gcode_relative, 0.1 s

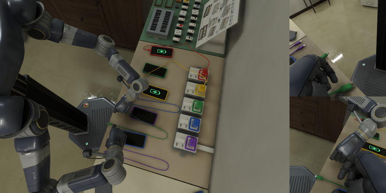R 289 -260 152, -40 18 -90, 42 91 0, 10, tips 17 28 107, 18 65 108, 6 43 75, -10 40 66, -22 39 60. L 330 -72 19, -24 23 -94, 69 72 0, 11, tips 18 -29 106, 18 -65 108, 6 -44 74, -9 -40 66, -21 -39 59. Base. Camera 466 -386 920, 2 36 -93, 99 -15 -4

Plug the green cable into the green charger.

T1 G91 G1 X0.0 Y0.0 Z0.0 A0.0 B0.0 C0.0 S10.0
T2 G91 G1 X-3.6 Y0.9 Z-5.3 A0.0 B0.0 C0.0 S10.3
